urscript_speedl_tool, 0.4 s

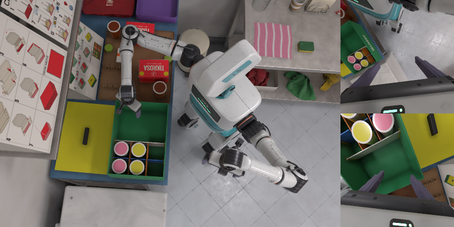R -169 1648 516, -1 100 -3, -80 0 61, 94. L 245 1341 168, 0 100 0, 92 0 -39, 128. Base. Camera 1836, 3 96 29, 100 -3 0

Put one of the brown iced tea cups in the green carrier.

speedl(in_tool([-0.158, 0.182, -0.002, -0.01, 0.03, 0.08]), a=5) # right
rq_move(59) # right
speedl(in_tool([0.000, 0.000, 0.000, 0.00, 0.00, 0.00]), a=5) # left
rq_move(0) # left
set_base([0.000, 0.000, 0.000])
